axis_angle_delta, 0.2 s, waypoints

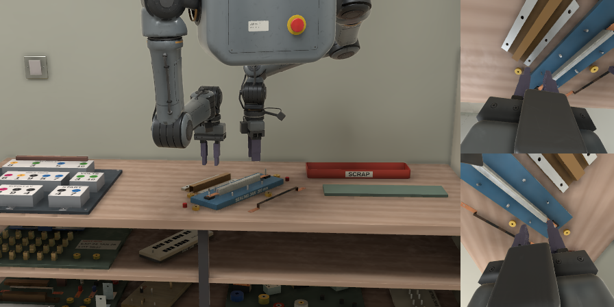R 399 -88 114, 0 0 -100, 100 -6 0, 40. L 390 61 109, -1 0 -100, -42 -91 0, 29. Base. Camera -1661 489 713, 94 -23 -27, -24 -97 -1

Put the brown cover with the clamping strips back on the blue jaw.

right position: 3.2 -5.2 0.5; rotation: 0.00 0.00 -1.00 33.8
left position: 6.8 -1.3 -2.0; rotation: 0.00 -0.01 -1.00 27.2
base: 0.0 0.0 0.0
